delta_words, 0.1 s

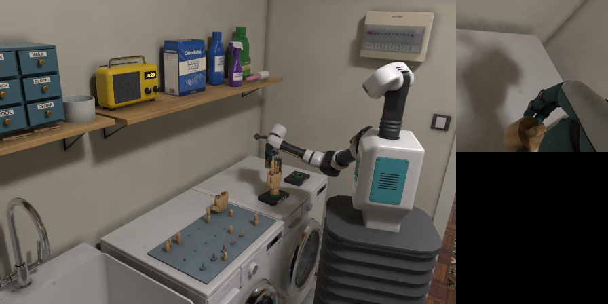R 246 752 1871, 1 100 0, -5 0 100, 37, tips 15 21 124, 24 72 125, 6 72 125, -11 43 56, -22 42 51. Base. Camera 1761, 1 35 94, 100 -3 0

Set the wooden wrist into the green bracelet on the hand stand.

R right 43 down 4 away 34 ccw 1 close 15t500511498i499495499m500495499r500500500l501499500 B500500500
